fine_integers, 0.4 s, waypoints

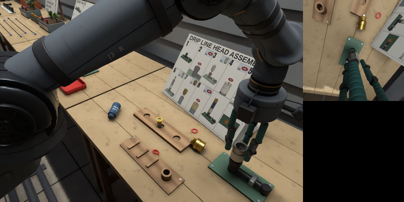R 498 -410 112, 0 1 -100, 67 75 1, 48. Base. Camera 45 -420 557, 67 46 -59, 55 -83 -2
49787,-41031,11189,-11212,-29338,-98,4835,0,0,0

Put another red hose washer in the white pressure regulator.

51025,-39053,15506,-9213,-30067,-91,4835,6,21,-1
